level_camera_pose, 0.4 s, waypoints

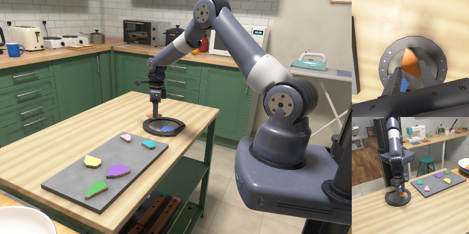R -69 440 1049, 0 100 -1, -2 1 100, 37. Base. Camera 1306, 2 40 92, 100 -6 0
R483610512500600499498501600037 B500500500

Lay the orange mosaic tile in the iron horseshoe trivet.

R488614521500600500473500596028 B501501500
